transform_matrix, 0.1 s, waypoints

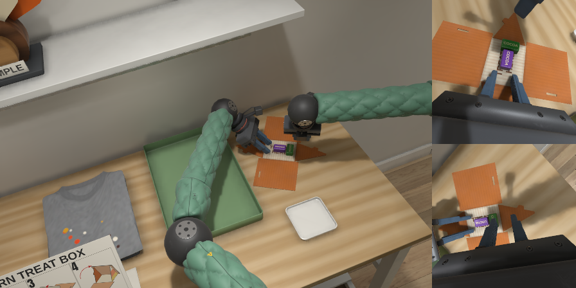R 865 -28 885, 31 -20 -93, -54 -84 1, 30. L 933 67 817, -38 -56 -74, -83 56 0, 30. Base. Camera 114 452 1847, 65 -16 -74, -36 -93 -11
right matrix: 0.787 -0.536 0.305 0.865 -0.496 -0.844 -0.203 -0.028 0.367 0.009 -0.930 0.885; gripper: 0.030
left matrix: -0.420 -0.826 -0.376 0.933 -0.611 0.563 -0.556 0.067 0.671 -0.004 -0.741 0.817; gripper: 0.030
base: 0.000 0.000 0.000

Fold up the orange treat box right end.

right matrix: 0.887 -0.377 0.265 0.854 -0.338 -0.923 -0.184 -0.045 0.314 0.074 -0.947 0.886
left matrix: -0.427 -0.821 -0.380 0.932 -0.613 0.572 -0.545 0.066 0.665 0.000 -0.747 0.811
